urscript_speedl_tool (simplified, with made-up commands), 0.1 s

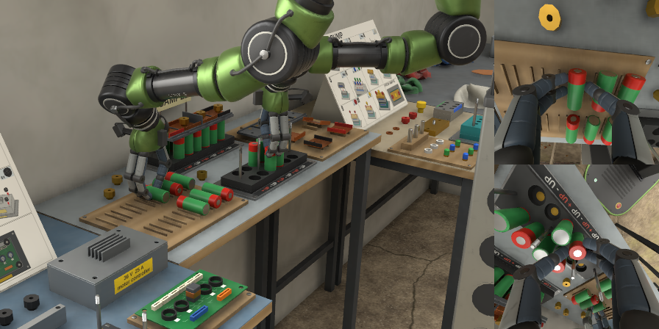R 64 536 1470, -2 100 1, 34 1 -94, 21, tips 0 -20 145, 12 18 146, -12 19 147. L -187 582 1338, 0 100 0, 55 0 83, 23, tips 0 20 145, 12 -20 146, -12 -20 147. Base. Camera 1463, 1 37 93, 100 -2 0

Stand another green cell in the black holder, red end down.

right: speedl(in_tool([0.000, 0.000, 0.000, 0.00, 0.00, 0.00]), a=5)
right: rq_move(208)
right: set_thumb([0.000, -0.012, 0.000])
right: set_index([0.000, 0.000, 0.000])
right: set_middle([0.000, 0.000, 0.000])
left: speedl(in_tool([0.000, 0.000, 0.000, 0.00, 0.00, 0.00]), a=5)
left: rq_move(240)
left: set_thumb([0.000, -0.050, -0.019])
left: set_index([0.000, 0.033, -0.009])
left: set_middle([0.000, 0.040, -0.019])
set_base([0.000, 0.000, 0.00])
